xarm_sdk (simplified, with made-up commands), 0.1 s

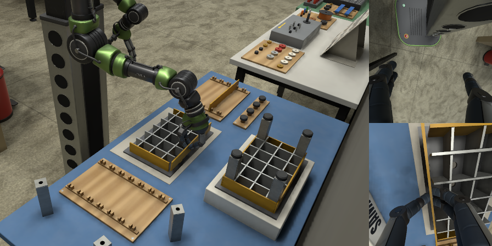R 480 -221 55, -10 8 -99, -98 18 12, 0, tips 0 -7 145, 12 8 146, -12 8 146. L -49 223 78, -10 0 -99, -99 5 10, 126, tips 0 75 145, 12 -74 147, -12 -74 147. Base. Camera 727 -1098 822, -24 77 -60, 93 36 9
right.set_servo_cartesian([480.3, -220.9, 55.5, 173.3, 3.3, -100.9])
right.set_gripper_position(0)
right.move_thumb(0.0, -6.5, 144.6)
right.move_index(11.5, 7.9, 146.0)
right.move_middle(-11.5, 8.4, 146.2)
left.set_servo_cartesian([-48.6, 223.3, 77.9, 174.1, -0.2, -93.1])
left.set_gripper_position(850)
left.move_thumb(0.0, 75.2, 145.4)
left.move_index(11.5, -74.1, 146.5)
left.move_middle(-11.5, -74.1, 146.5)
base.move(0.0, 0.0, 0.0)

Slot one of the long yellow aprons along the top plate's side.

right.set_servo_cartesian([473.5, -220.2, 52.2, 171.3, 3.1, -102.3])
right.move_thumb(0.0, 17.5, 130.6)
right.move_index(11.5, -12.8, 135.2)
right.move_middle(-11.5, -13.2, 134.7)
left.set_servo_cartesian([-48.8, 223.4, 77.9, 174.1, -0.2, -93.1])
